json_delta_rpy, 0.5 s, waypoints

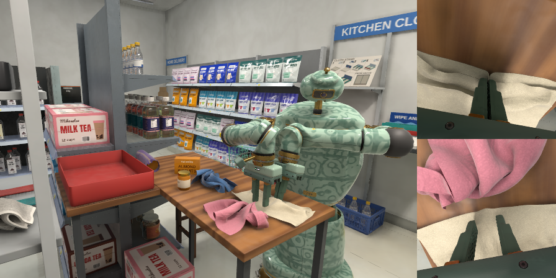R 671 -82 32, 0 0 -100, -36 -93 0, 30. L 584 -48 19, 24 -10 -97, 37 93 -1, 2. Base. Camera 1388 140 374, -85 -49 -20, -50 86 2

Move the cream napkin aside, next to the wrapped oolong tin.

{"right": {"position": {"x": 2.6, "y": -0.9, "z": -19.1}, "rotation": {"roll": 0.0, "pitch": 0.1, "yaw": 0.0}}, "left": {"position": {"x": 0.0, "y": 0.0, "z": -0.2}, "grip": 0.00}}
